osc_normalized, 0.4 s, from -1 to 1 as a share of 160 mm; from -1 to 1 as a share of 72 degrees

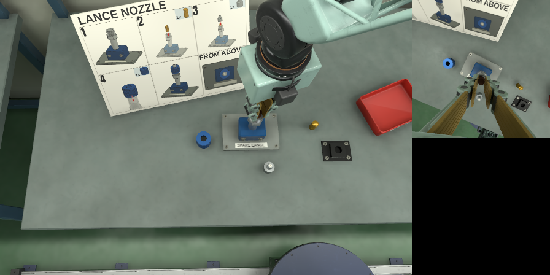R 564 338 170, 0 0 -100, 30 -96 0, 17. Camera 276 473 894, 30 -1 -96, -3 -100 0

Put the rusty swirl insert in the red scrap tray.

[0.030, -0.244, 0.144, 0.002, -0.004, -0.076, 0.87]
